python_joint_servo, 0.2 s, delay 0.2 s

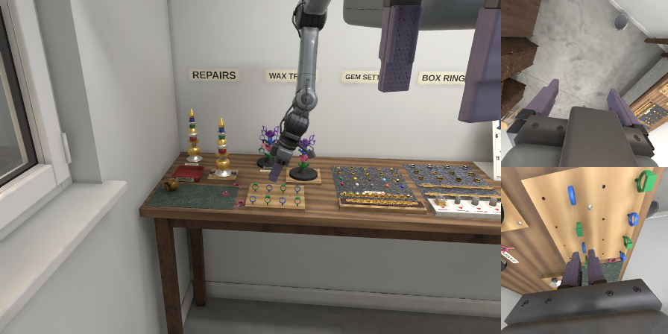R joints -28 67 -55 96 18 -28 88, 130 -456 63, 33 -13 -94, 33 94 -1, 16. L joints 16 123 -14 133 -70 25 129, 291 448 562, 0 0 -100, 0 -100 0, 94. Torso joints 758. Base. Camera 514 715 628, -23 -89 -39, -97 25 -1
right.servo_j([-0.488, 1.165, -0.958, 1.678, 0.307, -0.495, 1.533])
right.gripper.move(0.016)
left.servo_j([0.278, 2.142, -0.251, 2.326, -1.224, 0.437, 2.249])
left.gripper.move(0.094)
torso.move(0.758)
base.move(0.000, 0.000, 0.000)

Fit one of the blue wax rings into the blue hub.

right.servo_j([-0.481, 1.125, -0.956, 1.624, 0.332, -0.460, 1.526])
